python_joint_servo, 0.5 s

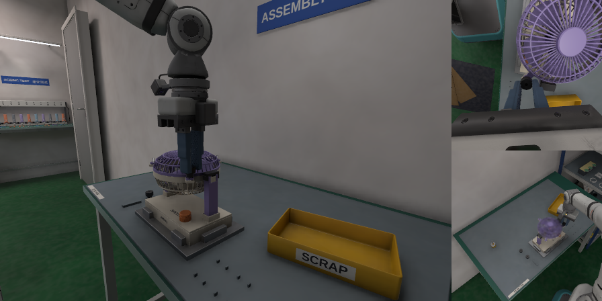R joints 43 14 106 0 61 -133, 403 -323 169, -1 0 -100, 100 0 -1, 19. Torso joints 372. Base. Camera 98 -593 275, 83 53 -19, 54 -84 1
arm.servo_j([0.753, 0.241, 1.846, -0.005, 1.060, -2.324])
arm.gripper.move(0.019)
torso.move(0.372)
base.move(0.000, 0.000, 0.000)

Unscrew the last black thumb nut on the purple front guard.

arm.servo_j([0.757, 0.227, 1.863, -0.003, 1.055, -1.223])
arm.gripper.move(0.034)
